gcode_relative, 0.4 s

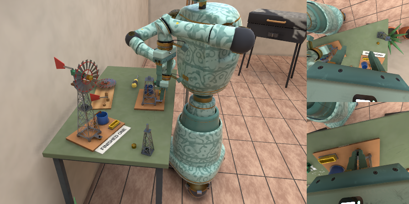R 321 11 51, 9 -7 -99, 55 84 0, 8. L 440 224 300, 0 0 -100, 89 45 0, 67. Base. Camera 939 1034 729, -41 -75 -51, -88 48 0

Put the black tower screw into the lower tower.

T1 G91 G1 X0.0 Y-0.8 Z-2.5 A-0.2 B-0.4 C0.5 S0.0
